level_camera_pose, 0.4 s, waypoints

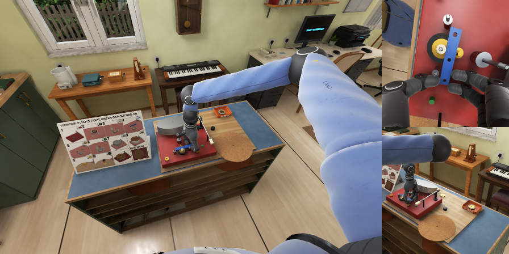R -1 750 563, 0 100 0, -45 0 89, 19, tips 0 -23 159, 15 21 160, -15 16 160. Base. Head -7 46. Camera 1675, 0 72 69, 100 0 0
R500688391500600500455500589019t500500500i500500500m500500500 B500500500 E500500

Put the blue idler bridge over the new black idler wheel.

R500688391500600500455500589015t500503499i500498500m500498500 B500500499
